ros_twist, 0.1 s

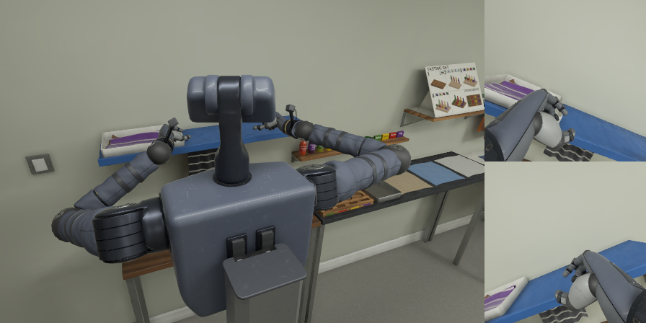R 601 -302 1402, 54 77 -34, 84 -45 31, 17, tips 15 25 124, 15 69 125, 7 44 74, -10 40 66, -22 39 59. L 606 -3 1403, 52 -79 -34, -85 -43 -31, 16, tips 15 -25 124, 15 -69 125, 7 -44 74, -10 -41 66, -22 -39 60. Base. Camera -455 174 1816, 83 -32 -45, -37 -93 -1

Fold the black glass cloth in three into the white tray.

right_twist: {linear: {x: -0.005, y: 0.003, z: -0.087}, angular: {x: 0.00, y: 0.00, z: 0.00}}
right_gripper: {position: 0.017}
right_thumb: {thumb_x: 0.000, thumb_y: 0.000, thumb_z: 0.000}
right_index: {index_x: 0.000, index_y: 0.000, index_z: 0.000}
right_middle: {middle_x: 0.000, middle_y: 0.000, middle_z: 0.000}
right_ring: {ring_x: 0.000, ring_y: 0.000, ring_z: 0.000}
right_little: {little_x: 0.000, little_y: 0.000, little_z: 0.000}
left_twist: {linear: {x: -0.003, y: 0.000, z: -0.088}, angular: {x: 0.00, y: 0.00, z: 0.00}}
left_gripper: {position: 0.017}
left_thumb: {thumb_x: 0.000, thumb_y: 0.000, thumb_z: 0.000}
left_index: {index_x: 0.000, index_y: 0.000, index_z: 0.000}
left_middle: {middle_x: 0.000, middle_y: 0.000, middle_z: 0.000}
left_ring: {ring_x: 0.000, ring_y: 0.000, ring_z: 0.000}
left_little: {little_x: 0.000, little_y: 0.000, little_z: 0.000}
cmd_vel: {linear: {x: 0.000, y: 0.000}, angular: {z: 0.00}}
